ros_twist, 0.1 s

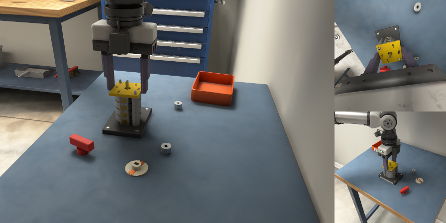R 684 -268 89, 0 0 -100, 92 -40 1, 58. Camera 627 -784 322, 23 84 -49, 97 -25 3

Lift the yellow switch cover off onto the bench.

twist: {linear: {x: 0.001, y: 0.000, z: 0.090}, angular: {x: 0.00, y: 0.00, z: -0.10}}
gripper: {position: 0.048}
